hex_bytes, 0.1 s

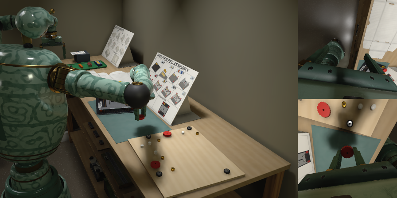R -36 632 1211, 0 100 0, -63 0 -77, 35. L -561 481 1671, 0 100 0, 94 0 34, 110. Base. Camera 720, 0 41 91, 100 -1 0

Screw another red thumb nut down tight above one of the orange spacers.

6EF7AF7FB7FE807704FFF800800800800800800000800800800
